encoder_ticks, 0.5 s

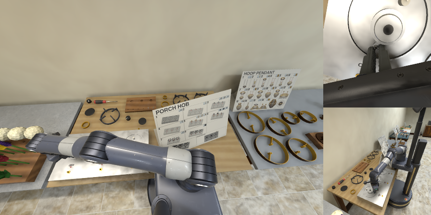R joints -77 82 19 0 79 33, 215 664 79, 0 0 -100, 70 -72 0, 9. Torso joints 582. Base. Camera 13 150 778, 59 -5 -81, -9 -100 0
1173,2979,2268,2046,2945,2420,9,582,0,0,2048

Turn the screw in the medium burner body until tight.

1171,3004,2215,2049,2975,3136,8,582,0,0,2048
